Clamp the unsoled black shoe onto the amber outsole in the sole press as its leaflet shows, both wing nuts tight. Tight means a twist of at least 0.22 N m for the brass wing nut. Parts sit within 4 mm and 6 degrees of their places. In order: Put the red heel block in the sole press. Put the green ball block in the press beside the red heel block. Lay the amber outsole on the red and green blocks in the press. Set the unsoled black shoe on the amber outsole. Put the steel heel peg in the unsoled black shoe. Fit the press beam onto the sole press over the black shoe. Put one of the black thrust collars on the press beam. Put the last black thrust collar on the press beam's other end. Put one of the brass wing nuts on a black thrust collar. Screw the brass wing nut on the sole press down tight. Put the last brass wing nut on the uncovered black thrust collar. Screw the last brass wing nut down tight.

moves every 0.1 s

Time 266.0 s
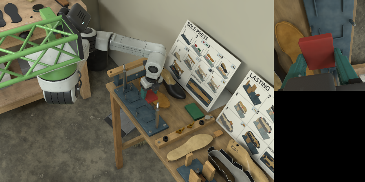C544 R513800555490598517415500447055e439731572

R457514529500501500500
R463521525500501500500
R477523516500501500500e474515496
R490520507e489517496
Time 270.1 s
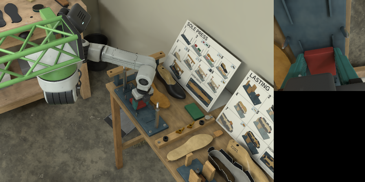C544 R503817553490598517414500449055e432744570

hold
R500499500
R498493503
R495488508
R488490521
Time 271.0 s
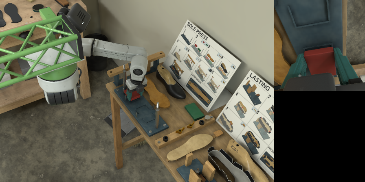C544 R496813565490598516414500449055e421739570

hold
hold
hold
R500505500
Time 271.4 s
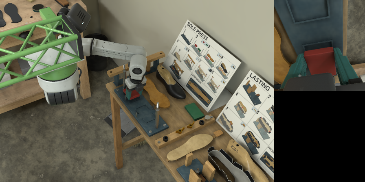C544 R495813567490598517414500449055e421739570

R501511500
R501512499
R500510499
hold
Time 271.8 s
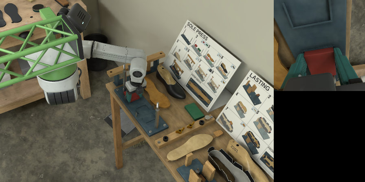C544 R495818567490598516414500449055e421741570

R500502500
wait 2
R500501500500501500510
R500501500500501500509
hold
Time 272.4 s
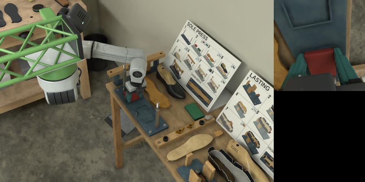C544 R495818567490598517414500449055e421742570

hold
hold
hold
R500495500
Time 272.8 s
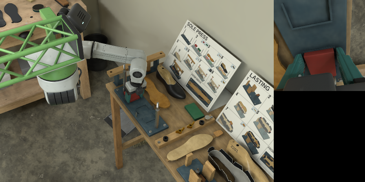C544 R495818567490598517414500449064e421742570

R500488500
R510483498499500499514
R528481494498501499500
R545484491497501499500
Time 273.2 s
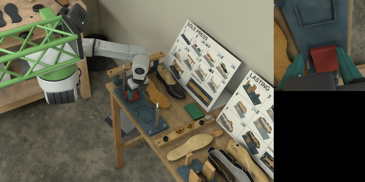C544 R500812566491598515414500450064e425740571

R553488490497502498500e548497500
R555491489496502498500e550498497
R556492489496502498500e550499494
R557494489496502498500
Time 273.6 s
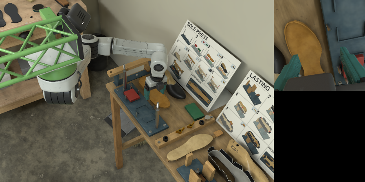C544 R523808562494599510412499452078e446739570

R556495489497502497500
R556496488497502497500
R556496489497502497500
R556498489496502498500
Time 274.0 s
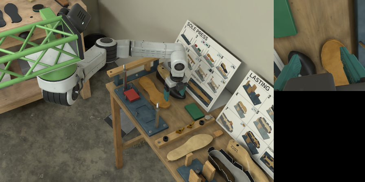C544 R548806558497600505411500455078e467740564

R554501490496502498500e549498474
R545505491497501498500e539497476
R530507495499501498500e526501482
R516507498
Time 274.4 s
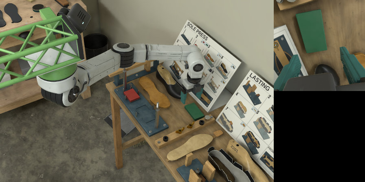C544 R566808554499600500410499456078e485739554

R506504500
R501501501500500499500
hold
hold
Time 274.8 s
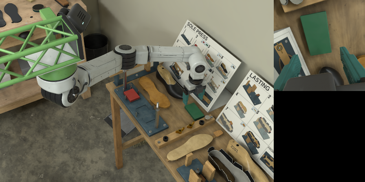C544 R568809554500600500410500457078e486740553

hold
hold
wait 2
R499506500
R499514500
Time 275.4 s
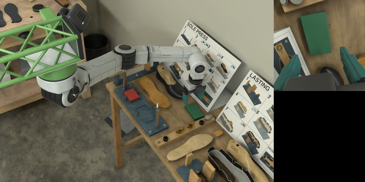C544 R568810554500600500410500457078e486740553

R499523500
R500527499
R500525500
R500518500
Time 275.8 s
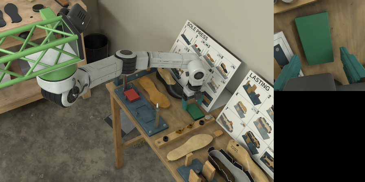C544 R567820554500600500410500457078e487746550

R500509500
hold
hold
R500499500500500500466
hold
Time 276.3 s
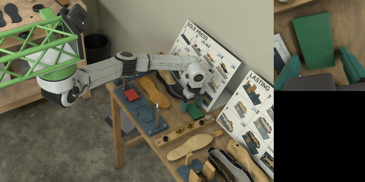C544 R568823554500600500410500457078e487747550

hold
hold
hold
hold
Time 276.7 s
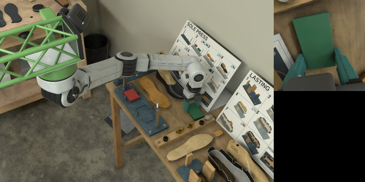C544 R568823554500600500410500457056e487747550

hold
hold
R500499500
R500494500
R497488500
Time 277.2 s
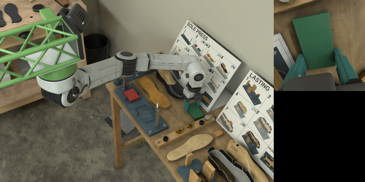C544 R568822554500600500410500457055e487747550

R484481498e482490517
R469477497500499500500
R458477497500498500500
R452481496500498500500
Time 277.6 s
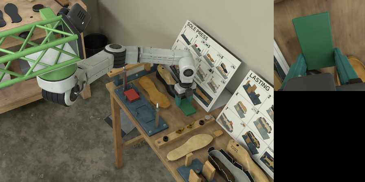C544 R554813553501600501411501455055e475744559

R449483495499498501500
R448484495499498501500e453495520
R448485495499497501500e453495517
R448486495e453496514
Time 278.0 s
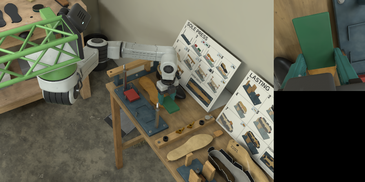C544 R532806551500600500412501452055e454742567

R448490495500498500500e453499510
R448494495500498500500e452499507
R451504495499498501500
R457513496499498501500
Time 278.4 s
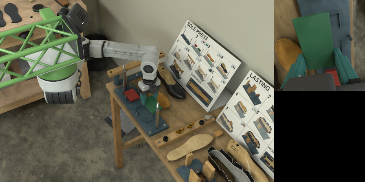C544 R514805549500600501413501450055e434742570

R472517497
R488515499
R497510499
hold
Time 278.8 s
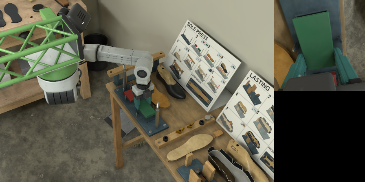C544 R506811548500600500414500449055e427746569

hold
hold
R500503500
R500507500
R500512500
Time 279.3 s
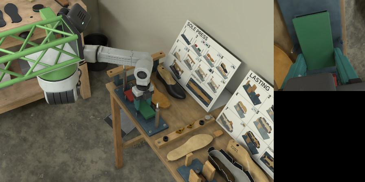C544 R506813548500600500414500449055e427747569

R500514500
R500514500500500499500
R500511500
R500506500
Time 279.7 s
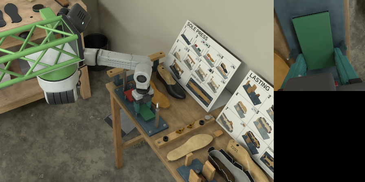C544 R506819548500600500414500449055e426750568

hold
hold
R500501500500500500510
R500501500500500500508
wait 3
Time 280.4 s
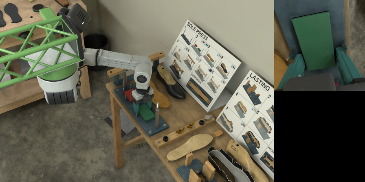C544 R506819548500600500414500449063e426751568

hold
R500495500
R500488500
R503482510500500500515
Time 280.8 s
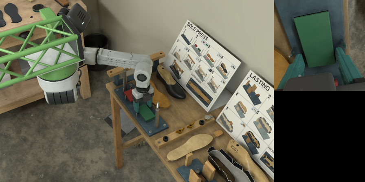C544 R506816548500600500414500449063e426750568

R509480527e505482506
R515483543
R518489551
R518494554
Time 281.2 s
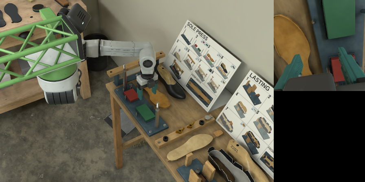C544 R513810567500600499414500449075e429743570

R518496553
R515497546
R511497533501500500500
R506498519
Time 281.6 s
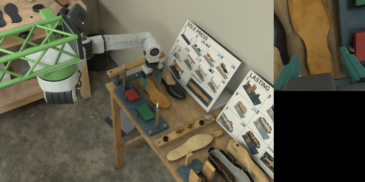C544 R518809583500600499414500449078e436741570

hold
R501500501
R500500500
R500500500
R500504500
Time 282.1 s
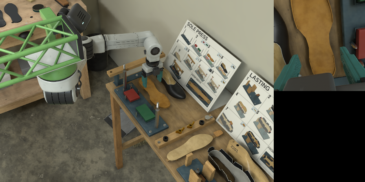C544 R518809585500600500414500449078e437741570

R500511500
R500520500e502507498
R500528499
R500529499
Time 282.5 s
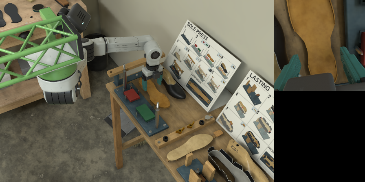C544 R518817585500600500414500449078e438744569

R500524500
R500515500
hold
R500501500
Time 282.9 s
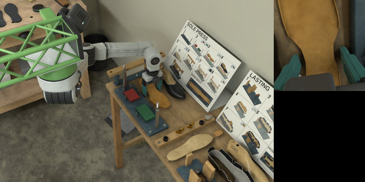C544 R518824585500600500414500449078e439748568

R500500500500499500463
hold
R499499500500500500500
hold
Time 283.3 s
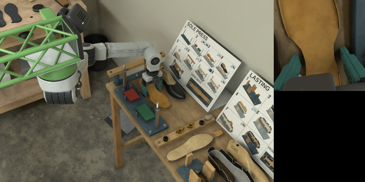C544 R518824585500600500414500448078e439749568

hold
hold
hold
hold
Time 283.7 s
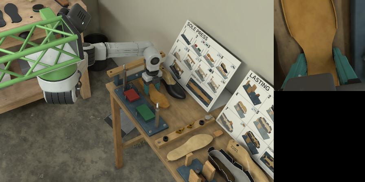C544 R518824585500600500414500449053e439748568

R500499499
R500494499
R500487499
R498473498
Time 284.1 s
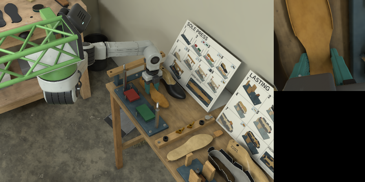C544 R518822585500600500414500449043e439747569

R496463494e492479507
R489462484
R482471474
R476485466
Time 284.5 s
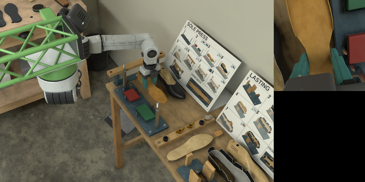C544 R515809580500600500414500449044e432740571

R473497462
R473505461e475506497
R476506464e479505497
R482506473e486505497
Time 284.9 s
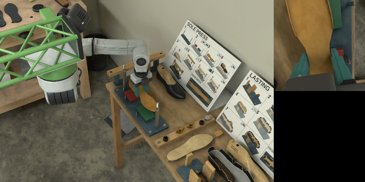C544 R503808563500600501414501449043e421742570

R488504483e491504498
R494502492
R498500497
hold
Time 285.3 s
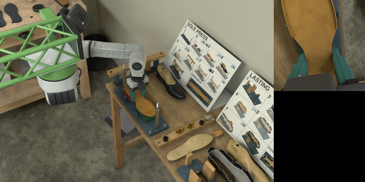C544 R500809558500600500414500449049e418743569

hold
R500505500
R500511500
R500513500
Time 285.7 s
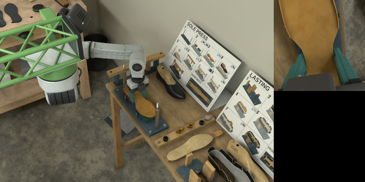C544 R500810558500600500414500449055e419745569

R500511500
R500509500
R500508500
hold
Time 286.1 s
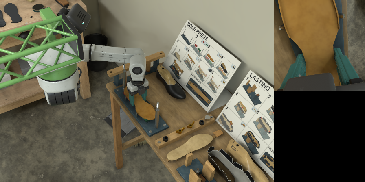C544 R500816558500600500414500449057e419747568

hold
R500502500500500500510
R500502500500500500509
hold
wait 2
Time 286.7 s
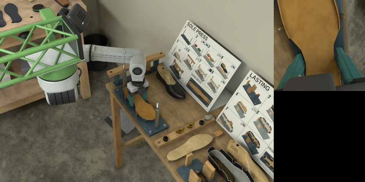C544 R500816558500600500414500449066e419747568

hold
R499497500
R500489500
R501478502500500500516
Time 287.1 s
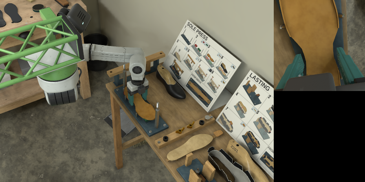C544 R500813558500600500414500449066e419747568

R509470510
R518468519499500499500
R528474530498500499500e523483506
R535484537498500499500e531486505
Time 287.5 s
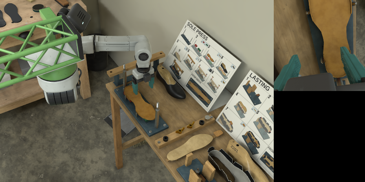C544 R509802568501600498414500449082e424740571

R538491540498500499500
R538495540498500499500
R538497541499500498500
R538499541499500498500
